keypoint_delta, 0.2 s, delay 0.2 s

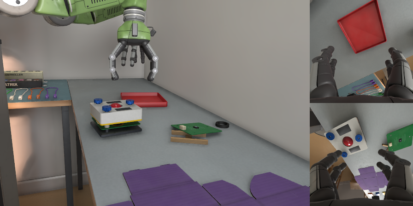R -56 106 685, 3 98 -19, 99 0 14, 87, tips 18 -55 147, 18 49 147, -18 49 147, -18 -49 147. L -86 100 1041, 0 100 0, -24 0 -97, 126, tips 18 74 147, 18 -74 147, -18 -74 147, -18 74 147. Base. Camera 270, 1 26 97, 100 -4 0

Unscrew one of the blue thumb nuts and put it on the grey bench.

R493527505524500510465500483t500514500i500481500m500481500r500519500 L500500500501500500501500500 B500500500
